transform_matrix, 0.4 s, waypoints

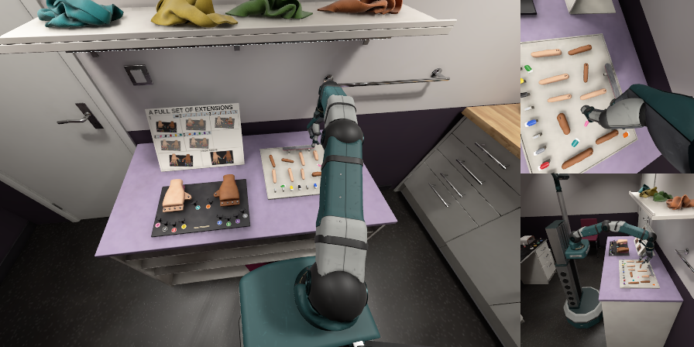R 658 -214 142, -54 -28 -80, 71 37 -60, 0, tips 58 42 117, 21 47 121, 5 41 64. Base. Head -9 52. Camera 15 162 781, 61 -9 -78, -15 -99 0
matrix: -0.464 0.705 -0.536 0.658 0.886 0.371 -0.279 -0.214 0.002 -0.604 -0.797 0.142; gripper: 0.000; thumb: 0.058 0.042 0.117; index: 0.021 0.047 0.121; middle: 0.005 0.041 0.064
base: 0.000 0.000 0.000
head: -0.151 0.902

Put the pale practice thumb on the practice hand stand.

matrix: 0.188 0.786 -0.589 0.652 0.982 -0.150 0.115 -0.228 0.002 -0.600 -0.800 0.123
head: -0.148 0.901
